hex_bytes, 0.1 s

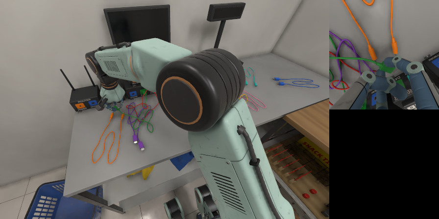R -226 439 422, -12 98 13, -70 -18 69, 22, tips 0 29 102, 14 0 144, -14 0 144. Base. Head -21 47. Camera 490, 0 73 68, 100 0 0

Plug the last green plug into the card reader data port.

7B08538327EE7A9952F42800800800800800800800800800800800800800800
